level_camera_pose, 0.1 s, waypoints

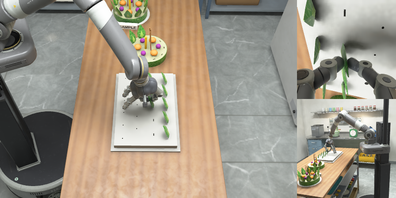R 20 1199 907, 19 96 21, -98 19 1, 3, tips 0 -16 175, 30 112 167, 0 10 178, -30 112 167. Base. Camera 1293, 1 80 60, 100 -1 0
R505800477519596521402519501003t500500500i500500500m500500500r500500500 B500500500

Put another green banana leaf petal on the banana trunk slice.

R505794477518596521402519500000t500507497i500487508m500490495r500487508
